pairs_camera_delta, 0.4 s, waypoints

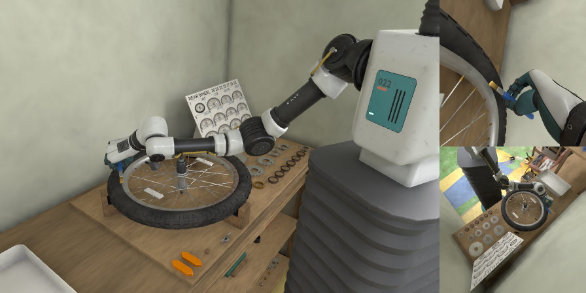R -342 63 1058, -29 42 86, -91 15 -38, 8, tips 17 33 124, 23 57 126, 6 56 125, -10 43 56, -22 42 51. Base. Camera 1477, 4 -89 -45

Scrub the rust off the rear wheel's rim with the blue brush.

position x=+17 y=+28 z=-53 rotation rx=+0.6 ry=-15.9 rz=-8.1 grip=-8 thumb thumb_x=+1 thumb_y=+21 thumb_z=-8 index index_x=-2 index_y=-14 index_z=-6 middle middle_x=+0 middle_y=-8 middle_z=-4 ring ring_x=+0 ring_y=+0 ring_z=+0 little little_x=+1 little_y=-1 little_z=+1 | base forward=+0 left=+0 turn_left=+0.0
